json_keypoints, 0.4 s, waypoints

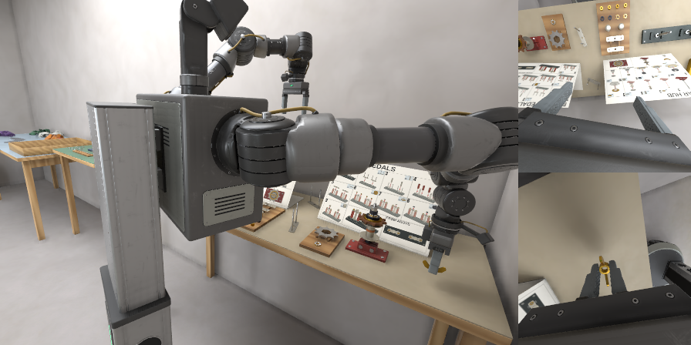R 588 -395 59, 0 1 -100, -97 -24 0, 18. L 592 225 453, 0 0 -100, 0 100 0, 110. Base. Camera -195 -588 488, 58 77 -27, 80 -59 5
{"right": {"points": [588.0, -395.7, 179.0, 605.9, -390.4, 59.0, 569.2, -399.5, 59.0]}, "left": {"points": [591.7, 225.2, 572.7, 591.6, 290.3, 452.7, 591.6, 160.3, 452.6]}, "base": [0.0, 0.0, 0.000]}

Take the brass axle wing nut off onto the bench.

{"right": {"points": [587.6, -401.2, 133.9, 601.5, -398.3, 13.8, 573.1, -404.5, 13.9]}, "left": {"points": [591.3, 226.6, 572.6, 591.3, 291.6, 452.6, 591.2, 161.6, 452.6]}}
